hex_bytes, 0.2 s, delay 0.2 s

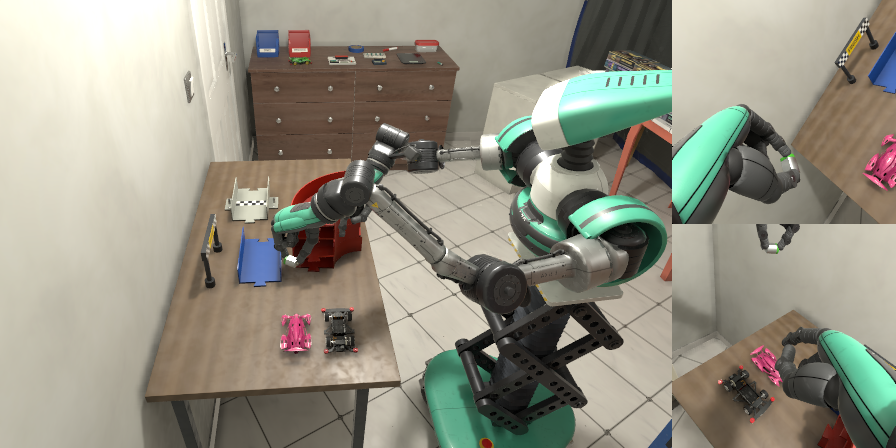R 75 649 873, 9 94 -33, -89 -8 -46, 0, tips 33 78 95, 29 109 121, 5 41 64, -10 37 59, -22 37 55. L -73 573 676, -12 99 -7, 93 9 -36, 8, tips 15 -30 124, 16 -62 126, 7 -45 63, -10 -43 56, -22 -41 51. Base. Camera 1763, 1 59 80, 100 -2 0

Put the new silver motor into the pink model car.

7707F695080A8047E6FFF80080080080080080080080080080080080080080080089385A9167D47EF777FFF800800800800800800800800800800800800800800800800800800
